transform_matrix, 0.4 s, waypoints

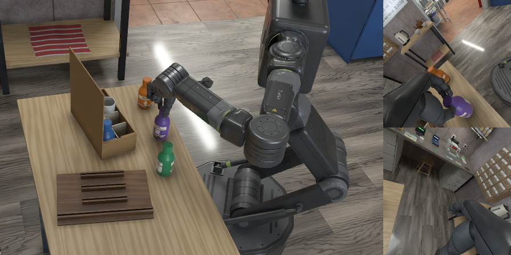R 517 -31 382, 0 0 -100, 100 0 0, 96, tips 15 -12 123, 21 106 124, 4 106 125, -13 107 122, -28 104 102. L 340 273 111, 0 0 -100, -35 94 0, 21, tips 15 -28 124, 24 -64 125, 6 -64 125, -10 -40 63, -21 -39 57. Base. Camera 238 1414 1117, 1 -73 -68, -98 -14 14
right matrix: 0.001 1.000 -0.002 0.517 1.000 -0.001 -0.004 -0.031 -0.004 -0.002 -1.000 0.382; gripper: 0.096; thumb: 0.015 -0.012 0.123; index: 0.021 0.106 0.124; middle: 0.004 0.106 0.125; ring: -0.013 0.107 0.122; little: -0.028 0.104 0.102
left matrix: -0.937 -0.349 -0.005 0.340 -0.349 0.937 0.002 0.273 0.004 0.003 -1.000 0.111; gripper: 0.021; thumb: 0.015 -0.028 0.124; index: 0.024 -0.064 0.125; middle: 0.006 -0.064 0.125; ring: -0.010 -0.040 0.063; little: -0.021 -0.039 0.057
base: 0.000 0.000 0.000

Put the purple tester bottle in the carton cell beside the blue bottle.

left matrix: -0.937 -0.349 0.001 0.363 -0.349 0.937 0.003 0.290 -0.002 0.002 -1.000 0.165; gripper: 0.006; thumb: 0.016 -0.043 0.120; index: 0.023 -0.055 0.123; middle: 0.005 -0.055 0.122; ring: -0.010 -0.040 0.058; little: -0.020 -0.039 0.054
